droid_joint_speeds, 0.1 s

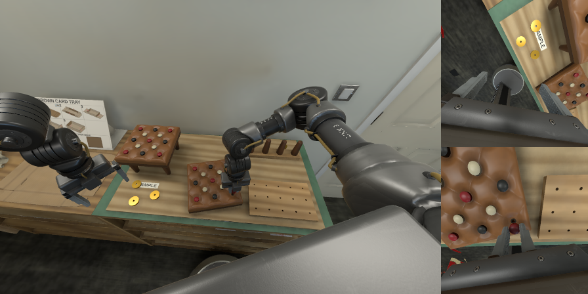R joints 83 22 -113 116 -70 -17 10, 403 -161 110, 0 -1 -100, -15 -99 1, 22. L joints 112 40 -117 125 -70 7 21, 440 272 283, 0 0 -100, 48 -88 0, 110. Torso joints 902. Base. Head -16 49. Camera 125 -19 745, 63 -18 -75, -27 -96 0

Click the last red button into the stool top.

[-0.02, -0.03, -0.01, -0.03, 0.00, -0.02, 0.01, 1.00, 0.00, 0.03, -0.01, 0.01, 0.00, -0.01, -0.02, 0.00, 0.000, 0.000, 0.000, 0.00, 0.00, 0.00]
